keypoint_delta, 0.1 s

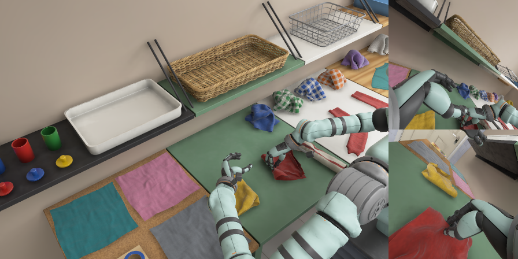R 271 1002 943, -15 99 -2, -98 -15 -11, 0, tips 12 28 105, 21 39 104, 4 42 107. L 133 820 799, 80 17 57, 58 0 -82, 45, tips 13 -11 104, 18 -68 105, 3 -68 105. Base. Camera 1028, -3 65 76, 100 4 0

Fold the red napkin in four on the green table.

R485500507491500503491498508t503519494i495492496m500491495 L500500500503500496497500504t500500500i500500500m500500500 B500500500
